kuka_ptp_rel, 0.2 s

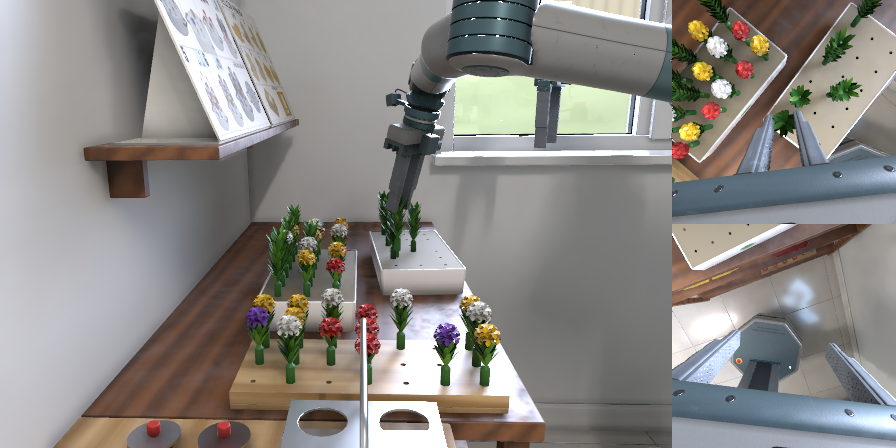R joints 107 28 -82 128 -69 93 -78, 412 -77 302, 0 0 -100, 0 -100 0, 128. L joints 104 46 -105 110 85 -71 51, 640 227 187, 27 -7 -96, -24 -97 0, 29. Torso joints 658. Base. Camera 201 1231 401, 49 -84 -23, -86 -50 -1

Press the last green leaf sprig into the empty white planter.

R: PTP_REL {A1 0.00, A2 -0.03, A3 -0.01, A4 -0.05, A5 0.00, A6 0.01, A7 -0.02}
L: PTP_REL {A1 -0.08, A2 0.14, A3 -0.03, A4 0.03, A5 -0.07, A6 0.06, A7 -0.09}
L: GRIP(22.2)
